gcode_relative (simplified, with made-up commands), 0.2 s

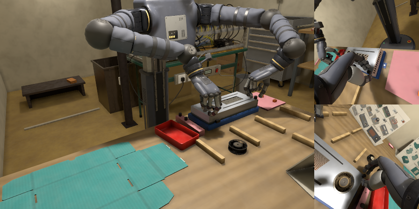R 508 -136 79, -1 0 -100, 99 12 -1, 21, tips 15 29 124, 24 65 125, 6 65 125, -10 40 66, -22 39 60. L 516 120 79, 0 0 -100, 71 71 0, 20, tips 15 -29 124, 24 -64 126, 6 -65 125, -10 -40 66, -21 -39 59. Base. Camera 1061 -686 468, -78 46 -43, 53 85 -4

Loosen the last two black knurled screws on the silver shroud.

T1 G91 G1 X0.4 Y0.2 Z0.2 A-0.3 B-0.1 C-22.7 S20.3
T2 G91 G1 X0.9 Y0.3 Z-0.6 A0.2 B-0.1 C-22.8 S20.1
